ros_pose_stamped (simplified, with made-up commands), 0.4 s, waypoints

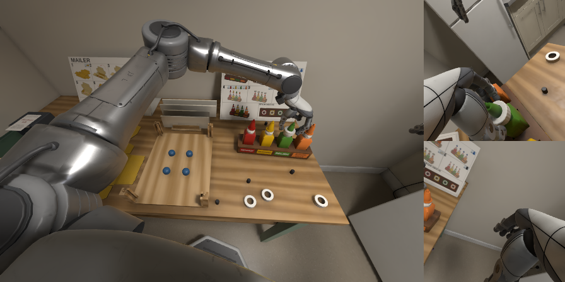R 538 -439 248, 0 0 -100, 100 0 0, 104, tips 9 -10 133, 25 112 135, 6 113 135, -11 113 131. L 625 -137 133, 0 2 -100, -9 100 2, 44, tips 13 -19 134, 26 -80 136, 7 -80 136, -11 -45 63. Base. Camera 130 24 531, 62 22 -75, 33 -94 0
right_pose: {position: {x: 0.5383, y: -0.4386, z: 0.2478}, orientation: {x: -0.707, y: -0.707, z: 0.001, w: 0.000}}
right_gripper: {position: 0.1037}
right_thumb: {thumb_x: 0.0088, thumb_y: -0.0100, thumb_z: 0.1331}
right_index: {index_x: 0.0249, index_y: 0.1122, index_z: 0.1349}
right_middle: {middle_x: 0.0065, middle_y: 0.1127, middle_z: 0.1353}
right_ring: {ring_x: -0.0114, ring_y: 0.1131, ring_z: 0.1313}
left_pose: {position: {x: 0.6248, y: -0.1372, z: 0.1331}, orientation: {x: 0.045, y: -0.999, z: -0.009, w: 0.002}}
left_gripper: {position: 0.0444}
left_thumb: {thumb_x: 0.0134, thumb_y: -0.0194, thumb_z: 0.1342}
left_index: {index_x: 0.0263, index_y: -0.0801, index_z: 0.1358}
left_middle: {middle_x: 0.0070, middle_y: -0.0798, middle_z: 0.1357}
left_ring: {ring_x: -0.0106, ring_y: -0.0453, ring_z: 0.0625}
base: {forward: 0.0000, left: 0.0000, turn_left: 0.000}

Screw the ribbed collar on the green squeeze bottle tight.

right_pose: {position: {x: 0.5380, y: -0.4388, z: 0.2474}, orientation: {x: -0.707, y: -0.707, z: 0.001, w: 0.000}}
right_middle: {middle_x: 0.0065, middle_y: 0.1127, middle_z: 0.1354}
left_pose: {position: {x: 0.6238, y: -0.1362, z: 0.1336}, orientation: {x: 0.339, y: -0.941, z: -0.003, w: 0.003}}
left_gripper: {position: 0.0440}
left_thumb: {thumb_x: 0.0132, thumb_y: -0.0201, thumb_z: 0.1342}
left_index: {index_x: 0.0263, index_y: -0.0799, index_z: 0.1357}
left_middle: {middle_x: 0.0070, middle_y: -0.0811, middle_z: 0.1357}
left_ring: {ring_x: -0.0106, ring_y: -0.0436, ring_z: 0.0703}
base: {forward: 0.0002, left: -0.0004, turn_left: 0.000}
